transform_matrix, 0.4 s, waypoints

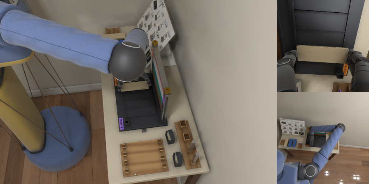R 632 -211 909, 0 0 -100, -100 9 0, 152, tips 0 -91 177, 15 86 178, -15 86 178. Base. Camera 456 -1074 2066, 13 57 -81, 97 -22 0
matrix: -0.085 -0.996 -0.004 0.632 -0.996 0.085 -0.004 -0.211 0.004 0.004 -1.000 0.909; gripper: 0.152; thumb: 0.000 -0.091 0.177; index: 0.015 0.086 0.178; middle: -0.015 0.086 0.178
base: 0.000 0.000 0.000

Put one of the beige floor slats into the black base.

matrix: -0.085 -0.996 -0.004 0.631 -0.996 0.085 -0.003 -0.208 0.004 0.004 -1.000 0.910; gripper: 0.139; thumb: 0.000 -0.066 0.183; index: 0.015 0.066 0.183; middle: -0.015 0.066 0.183
